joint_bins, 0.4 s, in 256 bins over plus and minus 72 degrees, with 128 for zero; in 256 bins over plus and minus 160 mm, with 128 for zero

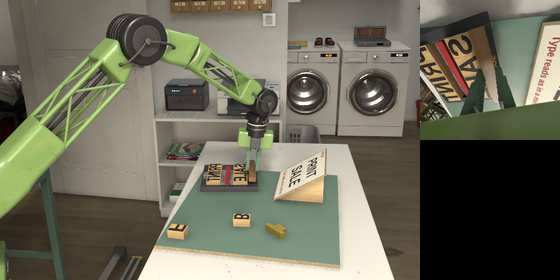R joints -10 47 79 4 59 -55, 959 177 43, -9 5 -99, 88 -45 -10, 21. Torso joints 551. Base. Camera 284 -1084 651, 37 87 -33, 92 -40 -3

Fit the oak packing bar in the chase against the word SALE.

127 128 131 128 126 128 39 128 128 128 128
